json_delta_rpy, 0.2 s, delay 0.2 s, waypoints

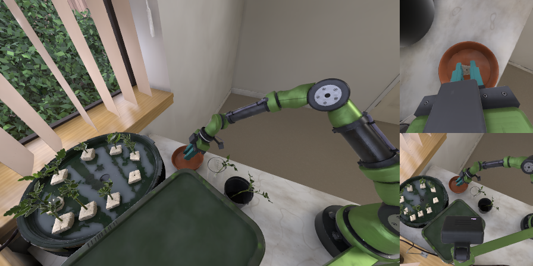R 465 380 745, 11 61 -79, 98 -18 0, 20. Camera 58 471 1253, 69 -26 -67, -35 -94 0

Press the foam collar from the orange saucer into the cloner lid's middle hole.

{"arm": {"position": {"x": -9.3, "y": 3.4, "z": 50.0}, "rotation": {"roll": 0.0, "pitch": -0.1, "yaw": 0.0}, "grip": 0.16}}
